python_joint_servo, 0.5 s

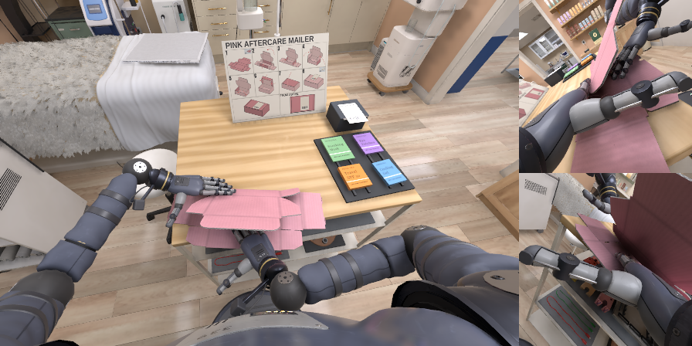R joints 28 32 -99 125 -27 -78 85, 296 2 839, 21 14 -97, 91 34 25, 96, tips 122 1 32, 27 146 94, 4 158 96, -18 149 93, -42 125 83. L joints 28 31 -35 81 92 -79 -71, 459 123 863, -15 -26 -95, 3 96 -27, 96, tips 122 -1 31, 19 -151 85, 3 -157 97, -18 -145 98, -39 -125 82. Torso joints 780. Base. Head -8 54. Camera 120 -10 1482, 58 -8 -81, -14 -99 0
right.servo_j([0.489, 0.555, -1.732, 2.179, -0.480, -1.354, 1.481])
right.gripper.move(0.096)
right.move_thumb(0.122, 0.001, 0.032)
right.move_index(0.027, 0.146, 0.094)
right.move_middle(0.004, 0.158, 0.096)
right.move_ring(-0.018, 0.149, 0.093)
right.move_little(-0.042, 0.125, 0.083)
left.servo_j([0.483, 0.547, -0.606, 1.420, 1.610, -1.380, -1.247])
left.gripper.move(0.096)
left.move_thumb(0.122, -0.001, 0.031)
left.move_index(0.019, -0.151, 0.085)
left.move_middle(0.003, -0.157, 0.097)
left.move_ring(-0.018, -0.145, 0.098)
left.move_little(-0.039, -0.125, 0.082)
torso.move(0.780)
base.move(0.000, 0.000, 0.000)
head.move(-0.141, 0.944)

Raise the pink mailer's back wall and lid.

right.servo_j([0.505, 0.550, -1.722, 2.162, -0.359, -1.341, 1.451])
right.move_thumb(0.122, 0.000, 0.032)
right.move_index(0.029, 0.137, 0.103)
right.move_middle(0.008, 0.148, 0.107)
right.move_ring(-0.022, 0.137, 0.105)
right.move_little(-0.038, 0.123, 0.086)
left.servo_j([0.493, 0.547, -0.630, 1.421, 1.576, -1.388, -1.238])
left.move_index(0.034, -0.140, 0.099)
left.move_middle(0.010, -0.144, 0.111)
left.move_ring(-0.018, -0.144, 0.098)
left.move_little(-0.038, -0.125, 0.083)
torso.move(0.779)
